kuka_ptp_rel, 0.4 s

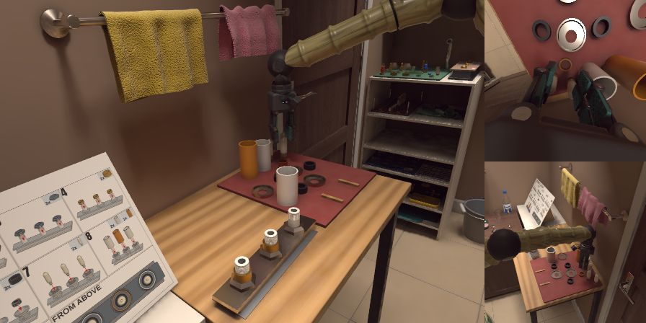R joints 133 27 23 75 -38 -68 56, 885 -364 952, 0 0 -100, 67 74 0, 40. Torso joints 499. Camera 444 556 1315, 50 -76 -41, -85 -53 -6

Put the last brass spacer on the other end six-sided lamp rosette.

PTP_REL {A1 -0.46, A2 0.01, A3 -0.23, A4 0.39, A5 -0.08, A6 0.85, A7 0.11}
